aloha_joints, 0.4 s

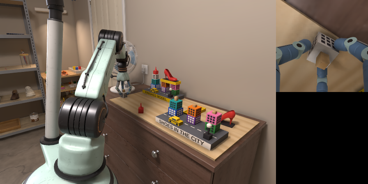R joints -48 39 66 -8 68 47, 401 453 925, 0 0 -100, 100 7 0, 42, tips 0 -27 147, 26 15 147, -26 15 147. Torso joints 199. Base. Camera -187 -481 1275, 58 76 -30, 79 -61 -1
[-0.839, 0.687, 1.152, -0.146, 1.190, 0.812, 0.30, 0.000, -0.027, 0.147, 0.026, 0.015, 0.147, -0.026, 0.015, 0.147, 0.199, 0.000, 0.000, 0.000]

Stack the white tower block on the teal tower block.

[-0.838, 0.690, 1.160, -0.147, 1.178, 0.813, 0.15, 0.000, -0.017, 0.143, 0.012, 0.007, 0.142, -0.013, 0.008, 0.142, 0.199, 0.000, 0.000, 0.000]
